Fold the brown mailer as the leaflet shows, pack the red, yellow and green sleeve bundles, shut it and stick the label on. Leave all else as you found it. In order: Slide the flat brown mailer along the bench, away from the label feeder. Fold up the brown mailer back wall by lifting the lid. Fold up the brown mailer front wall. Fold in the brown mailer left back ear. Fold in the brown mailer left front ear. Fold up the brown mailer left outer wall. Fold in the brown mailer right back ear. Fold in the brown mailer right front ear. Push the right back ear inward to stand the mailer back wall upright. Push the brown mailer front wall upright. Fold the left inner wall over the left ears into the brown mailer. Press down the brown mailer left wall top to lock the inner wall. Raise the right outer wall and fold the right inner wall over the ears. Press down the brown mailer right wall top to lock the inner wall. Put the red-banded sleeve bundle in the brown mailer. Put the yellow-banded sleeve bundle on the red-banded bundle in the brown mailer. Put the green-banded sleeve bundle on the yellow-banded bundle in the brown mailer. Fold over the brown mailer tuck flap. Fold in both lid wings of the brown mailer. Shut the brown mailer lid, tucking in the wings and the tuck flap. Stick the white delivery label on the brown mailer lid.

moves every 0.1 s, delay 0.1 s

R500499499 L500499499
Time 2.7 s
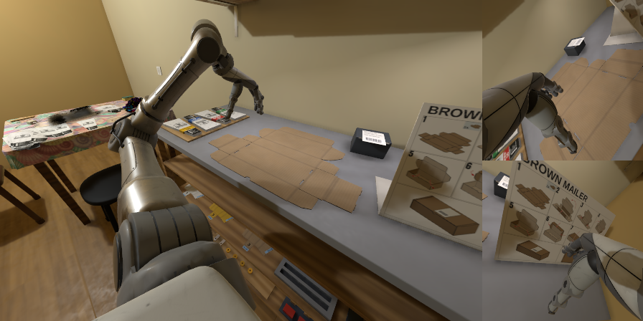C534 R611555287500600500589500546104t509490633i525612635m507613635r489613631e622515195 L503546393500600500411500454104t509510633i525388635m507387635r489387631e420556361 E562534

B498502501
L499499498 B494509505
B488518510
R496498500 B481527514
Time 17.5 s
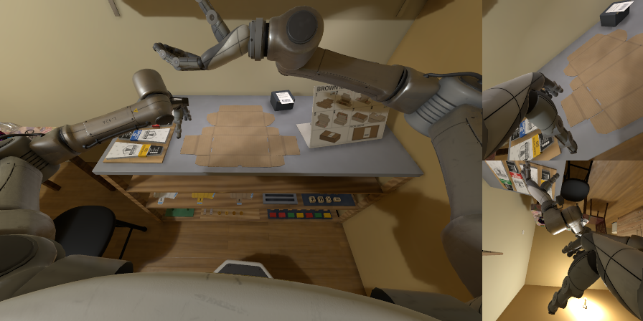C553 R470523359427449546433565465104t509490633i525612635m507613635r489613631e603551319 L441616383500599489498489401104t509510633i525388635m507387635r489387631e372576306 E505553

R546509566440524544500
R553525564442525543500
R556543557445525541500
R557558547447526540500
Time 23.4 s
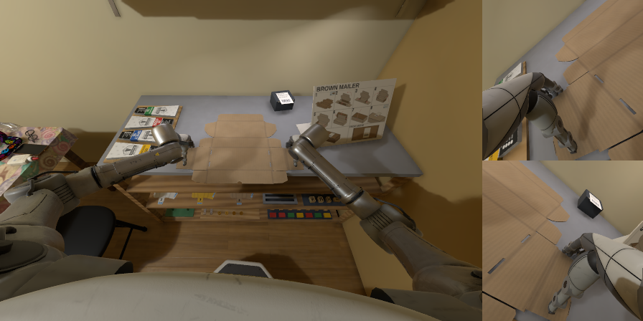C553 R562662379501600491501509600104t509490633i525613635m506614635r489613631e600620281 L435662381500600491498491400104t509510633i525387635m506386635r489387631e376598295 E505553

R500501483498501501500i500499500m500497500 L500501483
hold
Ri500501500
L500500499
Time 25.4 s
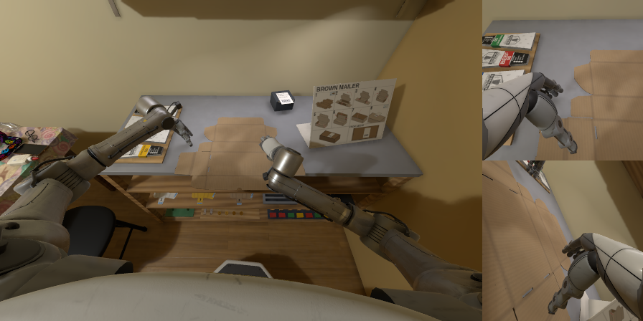C553 R531647369525588539449477583104t509490633i525612635m506612636r489613631e600624276 L439645394554582479534456417104t509510633i525388635m506388636r489387631e380595302 E505553

R476500486510487492500 L500494513494487489500
R476500485510487492500e500500499 L500494512494487489500
R476501485511486492500 L499494513494487488500
R477501485511486492500 L499495513494487488500
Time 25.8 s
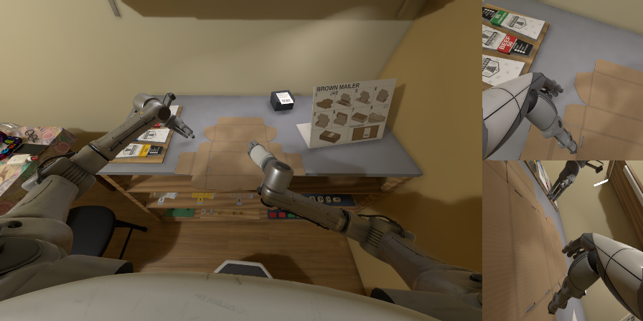C553 R520646364527577558431473567104t509490633i525612635m506612636r489613631e599625274 L439643401571569483540442429104t509510633i525388635m506388636r489387631e383595305 E505553

R478502485511486492500 L499495512494487489500
R478503486511487492500 L499495512494487489500
R479503486511487492500 L499495512494487488500
R479503485511486492500 L498495513494487488500
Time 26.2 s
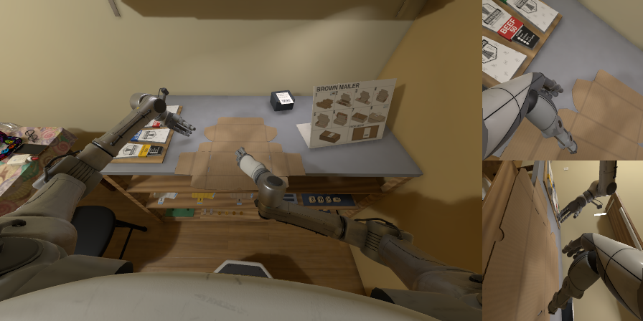C553 R509647358522563575416474547104t509490633i525612635m506612636r489613631e598626273 L439641407584553492540428444104t509510633i525388635m506388636r489387631e386596307 E505553

R480504485511486492500e502498503 L497496512494487488500
R481505486511487492500 L498497511494487489500
R482505486511487492500 L497498511494488489500
R484506487509488493500 L498499510495489490500
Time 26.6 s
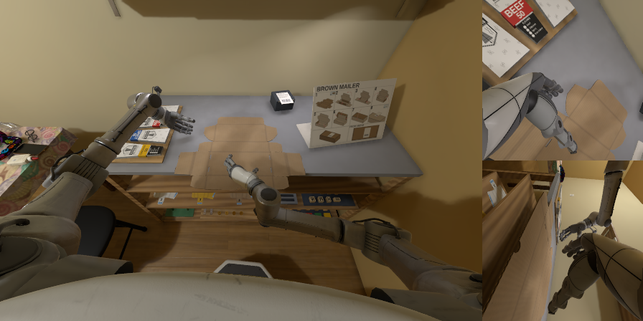C553 R500648353513547587406479525104t509490633i525612635m506612636r489613631e598626273 L438639413593537505536416459104t509510633i525388635m506388636r489387631e389597309 E505553

R487508488508489494500 L499501509496490491500
R489511490507490495500 L500505509495491490500
R491517490506492495500 L501510510495492489500
R494523493504495497500e495505494 L503518510495495490500
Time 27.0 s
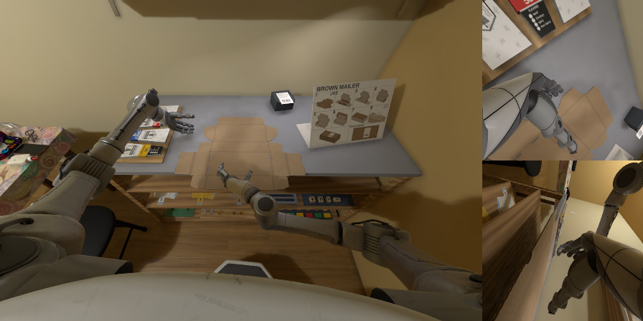C553 R493652349503535594401486508104t509490633i525612635m506612636r489613631e598627272 L438640418596523516527408470104t509510633i525388635m506388636r489387631e393598311 E505553

R499526495e494506492 L504521507496498492500
R501520497 L504514503498499495500
R501511498 L503504500
R501504499
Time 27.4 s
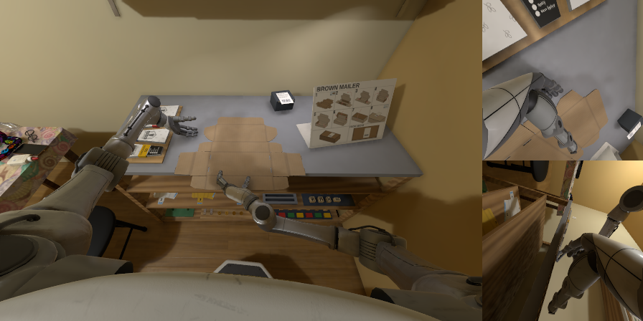C553 R492662347501533594401488505104t509490633i525612635m506612636r489613631e596629268 L439647421597513519518405476104t509510633i525388635m506388636r489387631e401598316 E505553

hold
hold
R501499499
hold
R500503499
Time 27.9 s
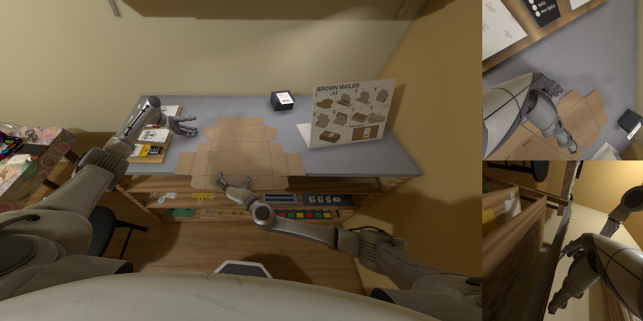C553 R492662347501533594401488505104t509490633i525612635m506612636r489613631e595630268 L439647422597514519518405476104t509510633i525388635m506388636r489387631e401598316 E505553

R500506499
R501507499
R501507499 L502498498
R501505499 L512499499500501499500
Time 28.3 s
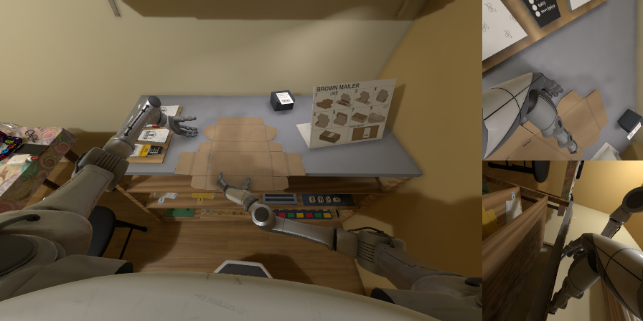C553 R492665347501533594401488505104t509490633i524612635m506612636r489613631e595630268 L439647422597514519518405476104t509510633i525388635m506388636r489387631e401598317 E505553

L524499500499501497500
L532499501499501496500
Ri501500500 L534498501499501496500
R501500499 L535498500499501496500
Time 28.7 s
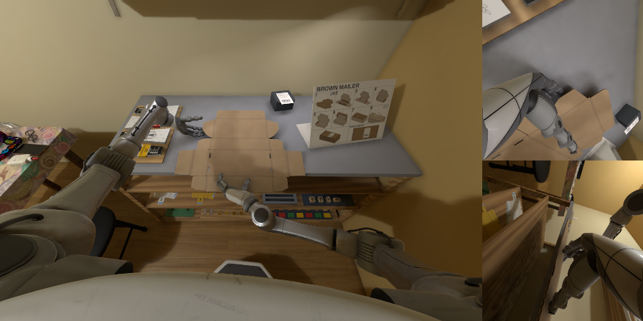C553 R492666347501533594401488505104t509490633i524612635m506612636r489613631e594631267 L449647422598510517513404477104t509510633i525388635m506388636r489387631e405599318 E505553

L533498500499501496500
L530499500499501497500
R501498500i501498501 L525499500499501497500
R501492500i501497501 L515499499
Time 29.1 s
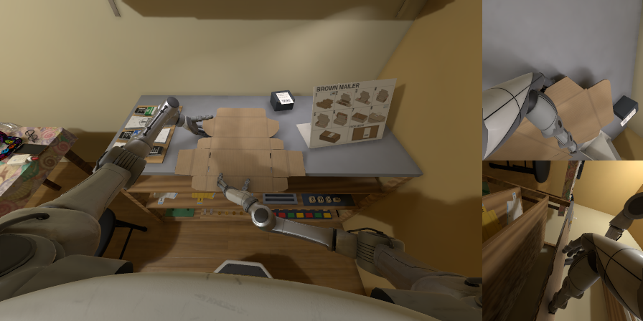C553 R492666347501533594401488505104t509490633i525612635m506612636r489613631e594631267 L463647423599504515508403478104t509510633i525388635m506388636r489387631e412601320 E505553

R501485501i500498501
R500483502i500501500
R500484505
R501489517
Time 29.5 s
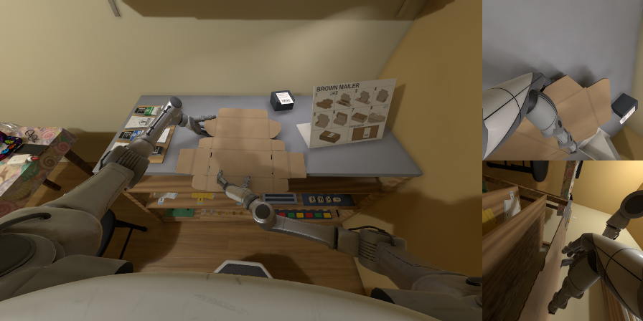C553 R492660349501533594401488505104t509490633i525612635m506612636r489613631e596629269 L465647423599503515507403478104t509510633i525388635m506388636r489387631e414601320 E505553

R501494529e495492521
R501499532e492493521
R500503528e491495515 Li500502500
R501508518e491499507 Li500503501
